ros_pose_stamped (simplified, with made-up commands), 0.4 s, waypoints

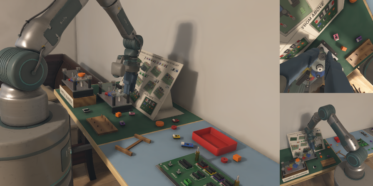R 398 408 903, -9 -12 -99, -60 -79 15, 22. Base. Camera 326 -850 1363, 10 93 -35, 99 -9 5
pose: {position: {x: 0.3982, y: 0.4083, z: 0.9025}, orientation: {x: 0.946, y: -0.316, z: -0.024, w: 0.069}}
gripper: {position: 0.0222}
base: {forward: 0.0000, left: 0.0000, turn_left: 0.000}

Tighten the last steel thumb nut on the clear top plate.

pose: {position: {x: 0.3931, y: 0.4169, z: 0.9020}, orientation: {x: 0.719, y: -0.691, z: -0.050, w: 0.053}}
gripper: {position: 0.0164}
base: {forward: 0.0000, left: 0.0001, turn_left: 0.000}
